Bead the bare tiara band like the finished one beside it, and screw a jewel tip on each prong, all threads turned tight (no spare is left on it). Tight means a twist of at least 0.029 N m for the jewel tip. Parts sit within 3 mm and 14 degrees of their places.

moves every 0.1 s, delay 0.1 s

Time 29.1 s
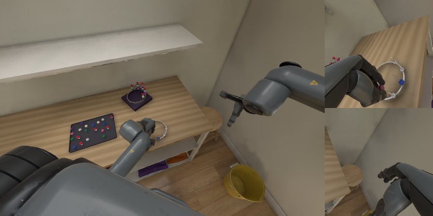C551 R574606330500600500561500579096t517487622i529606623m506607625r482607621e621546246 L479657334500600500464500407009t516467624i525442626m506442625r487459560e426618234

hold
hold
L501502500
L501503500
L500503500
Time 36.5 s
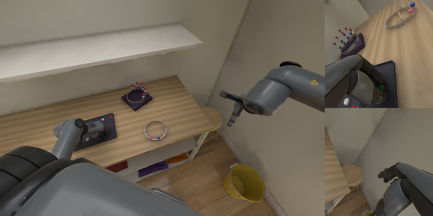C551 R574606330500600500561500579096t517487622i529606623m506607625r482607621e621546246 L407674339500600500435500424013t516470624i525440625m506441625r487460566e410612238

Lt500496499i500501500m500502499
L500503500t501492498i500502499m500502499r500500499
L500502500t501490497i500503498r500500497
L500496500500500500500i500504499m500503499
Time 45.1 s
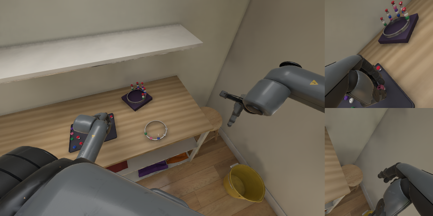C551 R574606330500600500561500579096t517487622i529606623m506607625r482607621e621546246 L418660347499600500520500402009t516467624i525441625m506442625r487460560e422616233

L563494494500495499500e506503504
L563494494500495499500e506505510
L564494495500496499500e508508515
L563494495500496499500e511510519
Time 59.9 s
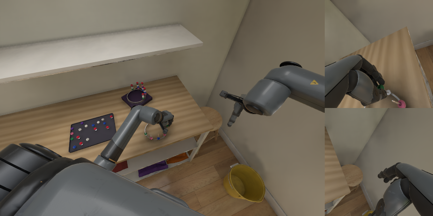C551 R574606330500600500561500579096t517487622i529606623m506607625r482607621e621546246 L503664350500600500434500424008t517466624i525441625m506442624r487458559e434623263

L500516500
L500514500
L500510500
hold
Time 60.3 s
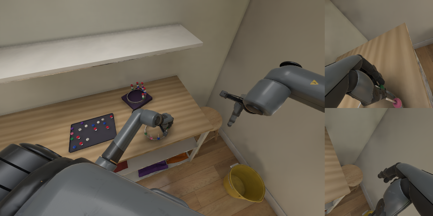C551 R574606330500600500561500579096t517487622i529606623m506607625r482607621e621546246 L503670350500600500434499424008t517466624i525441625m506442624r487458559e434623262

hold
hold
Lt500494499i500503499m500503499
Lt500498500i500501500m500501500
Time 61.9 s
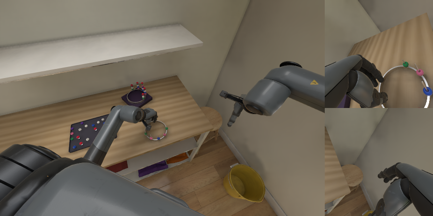C551 R574606330500600500561500579096t517487622i529606623m506607625r482607621e621546246 L476660354500600500450500414023t517473623i525434625m506434625r487460566e424621255

L436507507499488500500
L436506508500487501500
L436506508500487501500e486493493
L436506508500488500500e486493496
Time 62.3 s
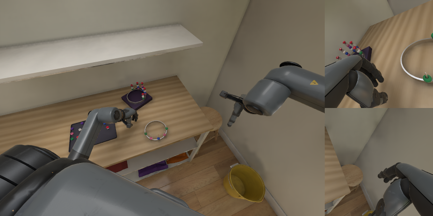C551 R574606330500600500561500579096t517487622i529606623m506607625r482607621e621546246 L447663357500600500467500406023t517473623i525434625m506434625r487460566e417618249

L436506508500488500500e488494499
L437507507500487501500e490495501
L437507507500487501500e490495504
L437506507500488501500
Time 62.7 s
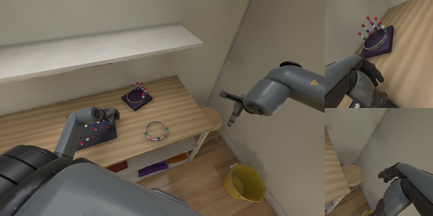C551 R574606330500600500561500579096t517487622i529606623m506607625r482607621e621546246 L419665360500600500486500401023t517473623i525434625m506434625r487460566e412615249

L443505507500489501500
L451504506500490501500
L465503504500493501500
L479502502500496500500
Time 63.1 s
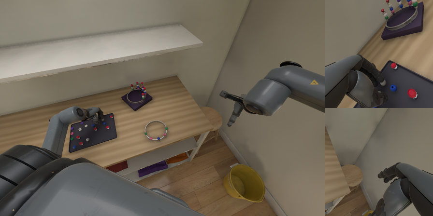C551 R574606330500600500561500579096t517487622i529606623m506607625r482607621e621546246 L393667363500600500503500400023t517473623i525434625m506434625r487460566e408613253

L491500502501498500500
hold
hold
hold
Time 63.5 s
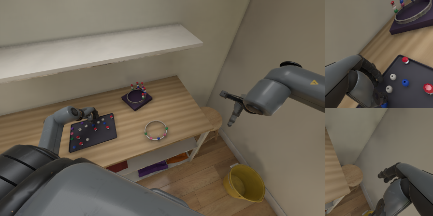C551 R574606330500600500561500579096t517487622i529606623m506607625r482607621e621546246 L388667364500600500507500400023t517473623i525434625m506434625r487460566e407613254

L503502500
L505505500
L506509500
L505513500
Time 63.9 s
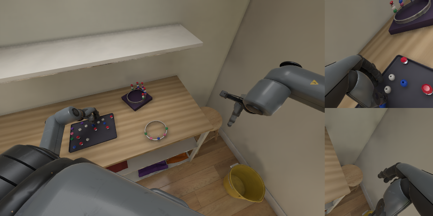C551 R574606330500600500561500579096t517487622i529606623m506607625r482607621e621546246 L389669364500600500507500400023t517473623i525434625m506434625r487460566e408613254

L503512500
L501509499
hold
L499501500
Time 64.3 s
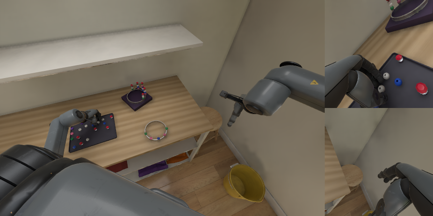C551 R574606330500600500561500579096t517487622i529606623m506607625r482607621e621546246 L390673364500600500507500400023t517473623i525434625m506434625r487460566e409614255

hold
L500500500
Lt500498500i500503500m500503500
Lt500495500i500505500m500506500
L500501500i499505500
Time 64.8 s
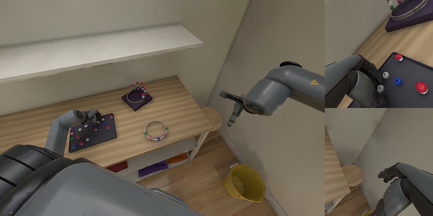C551 R574606330500600500561500579096t517487622i529606623m506607625r482607621e621546246 L390674364500600500507500400021t517472623i525435625m506435625r487460566e409614255

Lt500496500i499506500m500506500
Lt500496500i499506500m500506500
Lt500496500i499506500m500506500
Lt500499499i500502499m500501499
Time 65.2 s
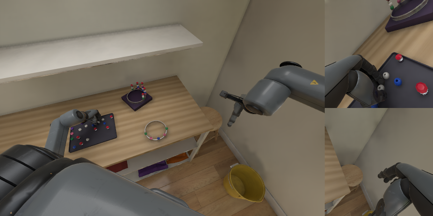C551 R574606330500600500561500579096t517487622i529606623m506607625r482607621e621546246 L390674364500600500507500400010t517468624i525441625m506442625r487460566e409614255

Lt500495498i500503498m500502498r500500499
Lt501494498r500500497
Lt501493499i500503499
L500499499t501494499r500500497
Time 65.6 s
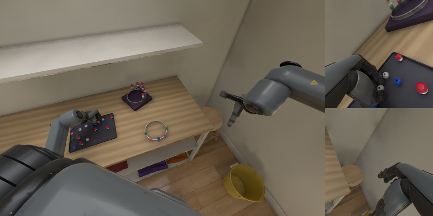C551 R574606330500600500561500579096t517487622i529606623m506607625r482607621e621546246 L390674364500600500507500400009t517468623i525442624m506443624r487460565e409614255

L500494499r500500497
L501486500
L508477498500501501500
L519474494500503500500m500503499r500499498
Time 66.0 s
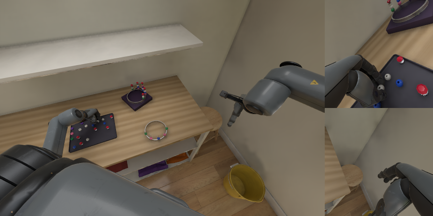C551 R574606330500600500561500579096t517487622i529606623m506607625r482607621e621546246 L391670363500600500507500400009t517467624i525441625m506442625r487460561e409614254

L536481490500507499500
L550491486500510500500e505501483
L557495484500510500500e507501482
L558497483499510499500
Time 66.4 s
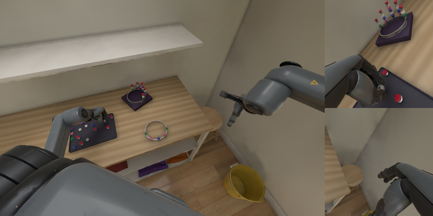C551 R574606330500600500561500579096t517487622i529606623m506607625r482607621e621546246 L408663359499600500495500400009t517467624i525441625m506443625r487459560e410614248

L558497483499511499500e521509486
L559497483500511499500e526511487
L559497484500511500500
L558496484500511500500
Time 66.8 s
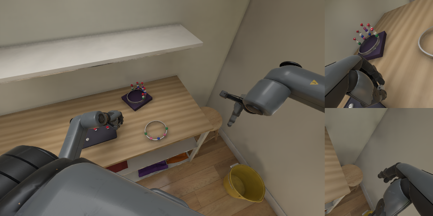C551 R574606330500600500561500579096t517487622i529606623m506607625r482607621e621546246 L434662351500600500479500402009t517467624i525441625m506443625r487459560e418617241

L557496483500511499500
L556497484500511499500e504501497
L551497485500510500500e500500501
L542498487500508500500e504501502
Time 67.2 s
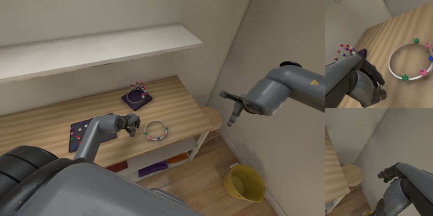C551 R574606330500600500561500579096t517487622i529606623m506607625r482607621e621546246 L460661344499600500463500407009t517467624i525441625m506443625r487459560e423618238

L530498492500505499500
L518499495500503499500
L508500498
hold
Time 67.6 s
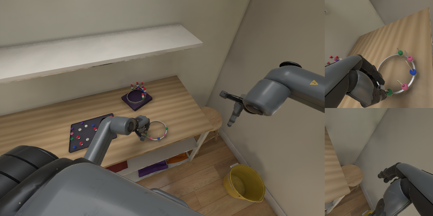C551 R574606330500600500561500579096t517487622i529606623m506607625r482607621e621546246 L471661340500600500457500410009t517467624i525441625m506443625r487459560e425619238

hold
hold
L500500500500501502500
L501501501500500504500
L501501501500500504500
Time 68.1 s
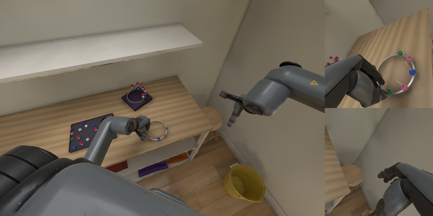C551 R574606330500600500561500579096t517487622i529606623m506607625r482607621e621546246 L471661341499600500456500410009t517467624i525441625m506443625r487459560e425619239

L501501501500500504500
L500503501500500503500
L500505500
L500508500
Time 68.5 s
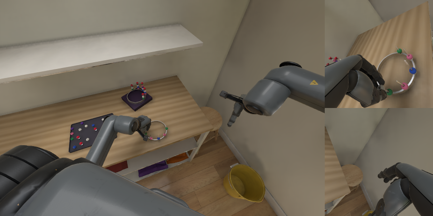C551 R574606330500600500561500579096t517487622i529606623m506607625r482607621e621546246 L471662341493600500457497410009t517467624i525441625m506443625r487459560e426619240

L500510500
L500510500
L500508500
L500505500
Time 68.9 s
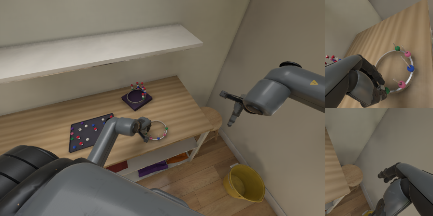C551 R574606330500600500561500579096t517487622i529606623m506607625r482607621e621546246 L471666341493600500457497410009t517467624i525441625m506443625r487459560e427620240

hold
hold
hold
Lt500497499i500502500m500501500
L500499500t500499500i500501500m500501500
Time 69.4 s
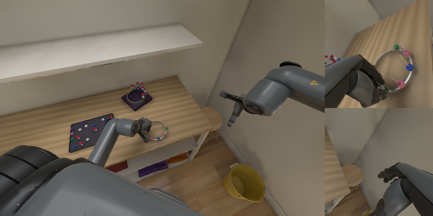C551 R574606330500600500561500579096t517487622i529606623m506607625r482607621e621546246 L471667341493600500457497410009t517467624i525441625m506443625r487459560e427620240

Lt500501500i500499500m500499500
Lt500502500i500498500m500498500
L500494500t500502500i500497500m500497500
L498486500t500503500i500497500m500497500e495499503
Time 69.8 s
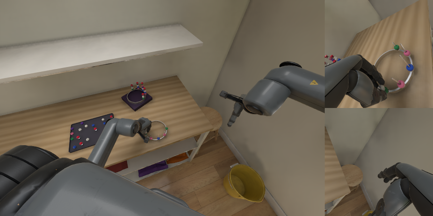C551 R574606330500600500561500579096t517487622i529606623m506607625r482607621e621546246 L471667341493600500457497410012t517469624i525440625m506441625r487459560e427620240

L489480503t500504500i501494500m500493500r500501503
L478479507t500502500r500501505
L460489511499500499500t500501500i500497500r500501505
L445501515499500498500r500500504
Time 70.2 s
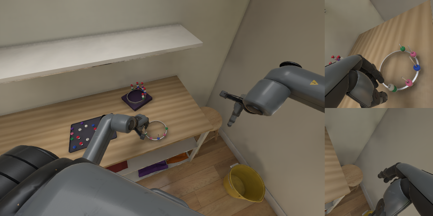C551 R574606330500600500561500579096t517487622i529606623m506607625r482607621e621546246 L466659343493600500457497410021t517472624i525435625m506435625r487460562e423619241

L439506518500500498500e474490506
L437506518500500498500
L437506518r500500501
L438506518500500499500
